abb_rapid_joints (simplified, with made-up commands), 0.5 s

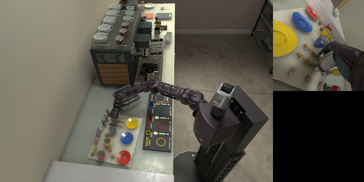R joints 76 58 -94 52 131 -52 -83, 568 -396 12, 14 -10 -99, 56 83 0, 19, tips 13 17 105, 12 62 106, 5 36 62, -8 33 55, -18 33 50. Torso joints 694. Base. Camera 539 436 1208, -12 -66 -74, -96 27 -8
MoveAbsJ [75.9,57.6,-94.3,51.5,130.5,-51.8,-83.2], v10, fine, tool0;
g_MoveTo 19.3;
Set_thumb [12.7,17.2,104.8];
Set_index [12.3,61.7,105.6];
Set_middle [5.2,36.4,61.9];
Set_ring [-8.1,33.4,55.2];
Set_little [-17.5,32.8,50.3];
Set_torso [694.0];
Set_base [0.0,0.0,0.0];

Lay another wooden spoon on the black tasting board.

MoveAbsJ [75.9,58.2,-94.4,52.6,130.3,-51.5,-82.8], v10, fine, tool0;
g_MoveTo 19.4;
Set_thumb [12.3,16.9,104.9];
Set_index [12.2,61.5,105.6];
Set_middle [5.2,36.7,61.8];
Set_little [-17.8,32.8,50.0];
Set_base [-0.1,0.0,0.0];
